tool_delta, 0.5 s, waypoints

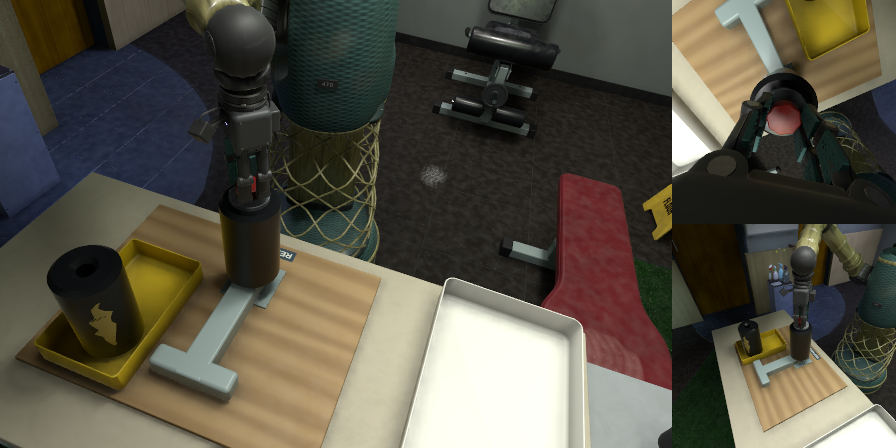R -96 495 575, 0 100 0, -46 0 89, 39. Camera 778, 7 71 70, 100 -9 0

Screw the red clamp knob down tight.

R501499499500500519491
